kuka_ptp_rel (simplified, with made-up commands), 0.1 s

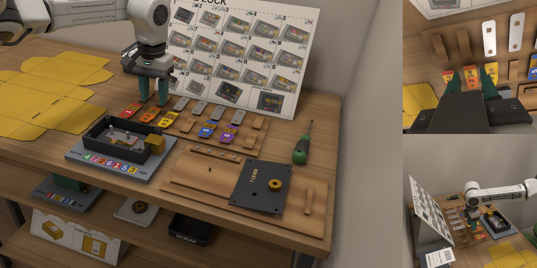R joints -60 54 87 74 -54 -83 -20, 816 119 907, 0 0 -100, 7 -100 0, 43. Torso joints 609. Base. Camera 155 -299 1368, 74 31 -60, 41 -91 4

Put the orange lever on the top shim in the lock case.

PTP_REL {A1 0.19, A2 -0.28, A3 -0.05, A4 -0.60, A5 0.13, A6 0.26, A7 0.15}
